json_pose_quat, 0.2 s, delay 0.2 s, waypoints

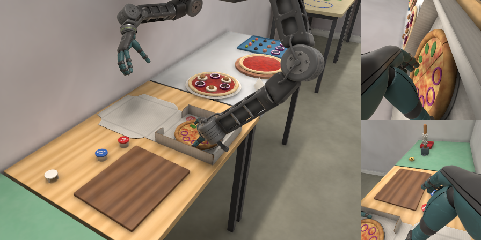R 282 -123 276, -20 54 -82, 93 36 2, 96, tips 15 -12 123, 21 106 124, 4 106 125, -13 107 122. L 186 123 26, 18 -56 -81, 84 52 -17, 96, tips 15 16 121, 21 -110 122, 4 -111 123, -12 -111 120. Base. Camera 870 926 811, -50 -66 -55, -80 60 0
{"right": {"position": [0.282, -0.123, 0.276], "rotation": [0.245, -0.536, -0.788, -0.177], "gripper": 0.096, "thumb": [0.015, -0.012, 0.123], "index": [0.021, 0.106, 0.124], "middle": [0.004, 0.106, 0.125], "ring": [-0.013, 0.107, 0.122]}, "left": {"position": [0.186, 0.123, 0.026], "rotation": [0.222, 0.438, 0.844, -0.217], "gripper": 0.096, "thumb": [0.015, 0.016, 0.121], "index": [0.021, -0.110, 0.122], "middle": [0.004, -0.111, 0.123], "ring": [-0.012, -0.111, 0.120]}, "base": [0.000, 0.000, 0.000]}

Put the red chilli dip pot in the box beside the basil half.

{"left": {"position": [0.185, 0.123, 0.038], "thumb": [0.015, 0.017, 0.121], "middle": [0.003, -0.111, 0.123]}, "base": [0.000, 0.000, -0.001]}
